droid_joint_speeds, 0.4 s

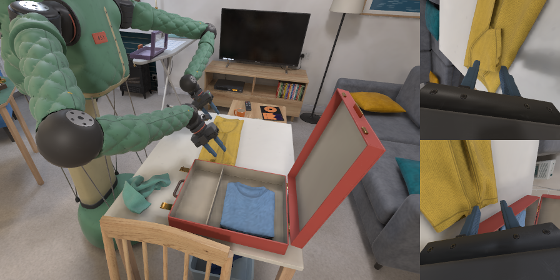R joints 74 46 -108 123 19 -71 1, 690 -139 67, 66 2 -75, 75 10 65, 41. L joints 72 49 -111 133 15 -80 17, 601 152 78, 66 1 -75, -75 -11 -66, 40. Torso joints 752. Base. Camera 816 -924 668, -17 81 -57, 97 23 3

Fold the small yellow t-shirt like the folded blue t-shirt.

[0.20, -0.03, -0.10, -0.07, 0.47, 0.18, -0.56, 0.63, -0.06, -0.14, 0.18, -0.06, 0.27, -0.11, 0.36, 0.64, 0.001, 0.000, 0.000, 0.000]
